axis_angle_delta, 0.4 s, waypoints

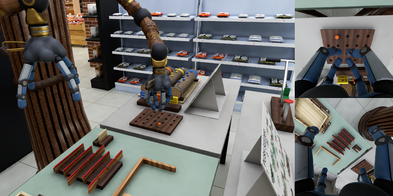R 474 -423 339, 0 0 -100, 0 100 0, 195, tips 0 -110 179, 109 0 179, 0 109 179, -109 0 179. L 637 49 105, -1 1 -100, -68 -73 0, 29, tips 0 24 179, 24 0 179, 0 -24 179, -24 0 179. Base. Camera 1100 -882 621, -45 79 -41, 87 48 -2

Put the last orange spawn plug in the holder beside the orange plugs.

right position: 0.0 0.0 0.0; rotation: 0.91 -0.41 -0.01 0.1
left position: 2.8 -5.0 -2.5; rotation: -0.45 -0.89 -0.09 0.9; thumb: 0.0 -0.1 -0.1; index: 0.0 0.0 0.0; middle: 0.0 0.0 0.0; ring: 0.0 0.0 0.0
base: 0.0 0.0 0.0
